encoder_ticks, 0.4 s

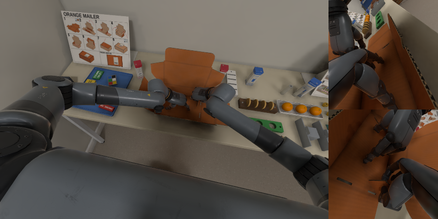R joints 28 41 -56 101 30 -47 -20, 569 -93 43, 39 -24 -89, 31 94 -12, 0, tips 18 39 106, 25 57 109, 6 45 62, -14 42 57. L joints 47 46 -82 99 54 -25 -8, 510 16 14, 16 -3 -99, -23 97 -6, 75, tips 16 18 118, 29 -103 124, 6 -44 75, -13 -40 67. Torso joints 735. Base. Camera 109 13 673, 49 10 -87, 21 -98 0
2362,2511,1413,3193,2390,1517,1824,0,18,39,106,25,57,109,6,45,62,-14,42,57,2584,2572,1112,3178,2663,1758,1958,75,16,18,118,29,-103,124,6,-44,75,-13,-40,67,735,0,0,2048

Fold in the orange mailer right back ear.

2370,2503,1406,3170,2406,1523,1813,0,20,53,100,24,43,100,6,45,63,-13,42,57,2587,2554,1099,3149,2665,1743,1953,61,18,17,119,28,-90,127,6,-44,75,-13,-41,66,733,0,0,2048
